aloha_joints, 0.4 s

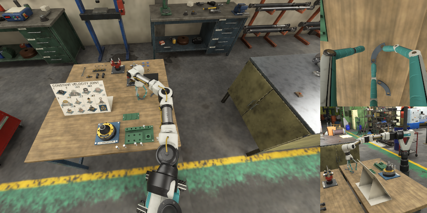R joints 87 80 -86 56 101 -91 71, 424 -759 32, 2 21 -98, -10 -97 -21, 55, tips 0 -34 200, 29 17 200, -29 17 200. Torso joints 313. Base. Head -76 56. Camera 49 -82 986, 13 -54 -83, -97 -24 0
[1.519, 1.405, -1.499, 0.979, 1.769, -1.590, 1.241, 0.31, 0.000, -0.034, 0.200, 0.029, 0.017, 0.200, -0.029, 0.017, 0.200, 0.313, 0.000, 0.000, 0.000, -1.325, 0.977]

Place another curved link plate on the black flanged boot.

[1.498, 1.414, -1.501, 1.008, 1.784, -1.563, 1.247, 0.31, 0.000, -0.034, 0.200, 0.029, 0.017, 0.200, -0.030, 0.017, 0.200, 0.313, 0.000, 0.000, 0.000, -1.325, 0.977]
